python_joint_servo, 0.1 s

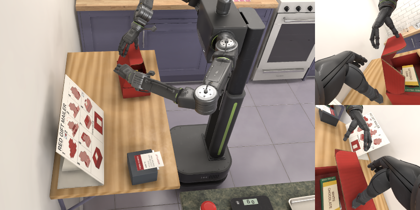R joints 112 32 -110 114 71 -46 50, 496 2 228, 8 1 -100, 72 69 6, 81, tips 13 -10 103, 17 88 105, 3 89 105, -10 90 102, -24 87 86. L joints 78 65 -86 104 132 -31 -40, 523 152 199, 6 -51 -86, -57 69 -44, 81, tips 13 11 103, 18 -89 104, 3 -90 105, -11 -90 102, -24 -88 86. Torso joints 819. Base. Camera 565 1305 1200, -12 -68 -72, -99 12 5
right.servo_j([1.956, 0.553, -1.914, 1.996, 1.237, -0.809, 0.870])
right.gripper.move(0.081)
right.move_thumb(0.013, -0.010, 0.103)
right.move_index(0.017, 0.088, 0.105)
right.move_middle(0.003, 0.089, 0.105)
right.move_ring(-0.010, 0.090, 0.102)
right.move_little(-0.024, 0.087, 0.086)
left.servo_j([1.353, 1.130, -1.494, 1.819, 2.300, -0.541, -0.693])
left.gripper.move(0.081)
left.move_thumb(0.013, 0.011, 0.103)
left.move_index(0.018, -0.089, 0.104)
left.move_middle(0.003, -0.090, 0.105)
left.move_ring(-0.011, -0.090, 0.102)
left.move_little(-0.024, -0.088, 0.086)
torso.move(0.819)
base.move(0.000, 0.000, 0.000)

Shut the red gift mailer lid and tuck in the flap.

right.servo_j([1.916, 0.558, -1.937, 2.038, 1.068, -0.799, 0.974])
right.move_index(0.018, 0.089, 0.104)
right.move_middle(0.004, 0.089, 0.105)
right.move_little(-0.024, 0.089, 0.086)
left.servo_j([1.351, 1.129, -1.494, 1.817, 2.301, -0.540, -0.696])
left.move_index(0.019, -0.090, 0.104)
left.move_ring(-0.011, -0.089, 0.102)
torso.move(0.820)
